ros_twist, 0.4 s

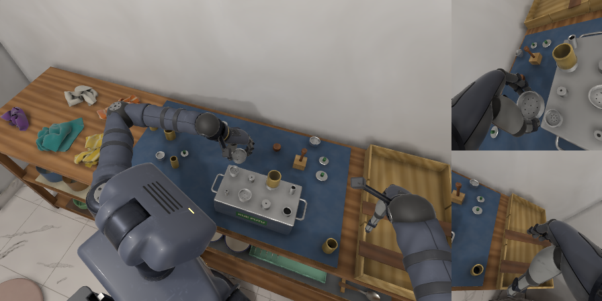R 509 -308 359, 0 0 -100, 100 0 0, 96, tips 15 -12 123, 21 106 124, 4 106 125, -13 107 122, -28 104 102. L 492 141 224, 0 0 -100, -90 43 0, 49, tips 15 -14 124, 24 -79 125, 6 -78 125, -10 -42 56, -22 -42 51. Base. Camera 33 -200 1029, 44 39 -81, 65 -76 -1

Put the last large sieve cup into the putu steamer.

right_twist: {linear: {x: 0.000, y: 0.000, z: 0.000}, angular: {x: 0.00, y: 0.00, z: 0.00}}
right_gripper: {position: 0.096}
right_thumb: {thumb_x: 0.000, thumb_y: 0.000, thumb_z: 0.000}
right_index: {index_x: 0.000, index_y: 0.000, index_z: 0.000}
right_middle: {middle_x: 0.000, middle_y: 0.000, middle_z: 0.000}
right_ring: {ring_x: 0.000, ring_y: 0.000, ring_z: 0.000}
right_little: {little_x: 0.000, little_y: 0.000, little_z: 0.000}
left_twist: {linear: {x: -0.067, y: -0.225, z: 0.007}, angular: {x: 0.00, y: -0.01, z: -0.18}}
left_gripper: {position: 0.034}
left_thumb: {thumb_x: 0.000, thumb_y: 0.000, thumb_z: 0.000}
left_index: {index_x: 0.000, index_y: 0.000, index_z: 0.000}
left_middle: {middle_x: 0.000, middle_y: 0.000, middle_z: 0.000}
left_ring: {ring_x: 0.000, ring_y: 0.000, ring_z: 0.000}
left_little: {little_x: 0.000, little_y: 0.000, little_z: 0.000}
cmd_vel: {linear: {x: 0.000, y: 0.000}, angular: {z: 0.000}}
